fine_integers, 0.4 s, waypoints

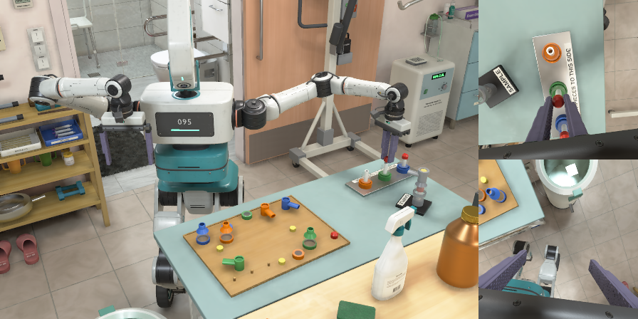R 321 -160 226, 0 0 -100, 1 -100 0, 128. L 75 740 102, 0 0 -100, -84 -55 0, 23. Base. Camera 1713 281 1030, -87 -5 -50, -5 100 -2
32059,-16020,22563,-31390,-149,-10,12800,7482,74015,10201,-27640,14893,27,2256,0,0,0

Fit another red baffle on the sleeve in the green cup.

32140,-15996,22531,-31388,-12,1,12800,7482,74015,8601,-27655,14882,85,1766,-1,-2,1
